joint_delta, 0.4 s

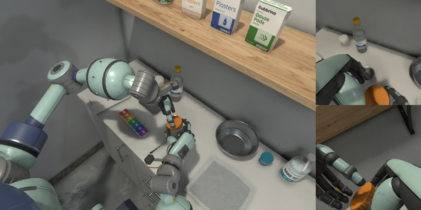R joints 31 12 -46 124 -13 -60 97, 546 65 1030, 51 79 -34, 84 -39 37, 30, tips 16 15 124, 15 75 125, 6 46 62, -11 44 55. L joints 96 36 -75 109 75 -99 126, 545 88 1062, 5 -49 -87, -66 -67 34, 69, tips 15 -5 124, 21 -89 126, 4 -89 125, -13 -90 122. Torso joints 348. Camera 226 -186 1647, 43 46 -78, 71 -70 -2

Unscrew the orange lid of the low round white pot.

R500500500500500500500485t502536490i505465489m500500501r500500501 L497521493551441539442503t500502500i500500500m500499500r500499500
